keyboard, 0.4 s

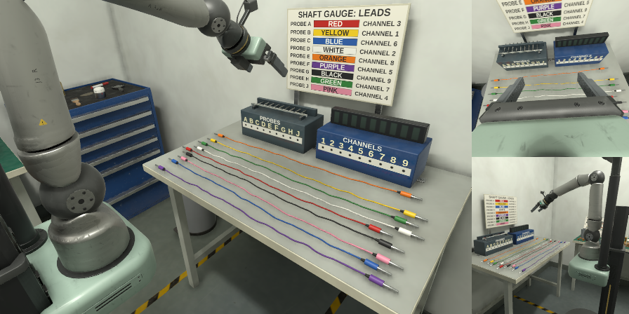R 66 177 818, 53 64 55, 72 0 -69, 110. Base. Camera 557, -4 47 88, 100 7 0

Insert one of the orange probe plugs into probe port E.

> f39
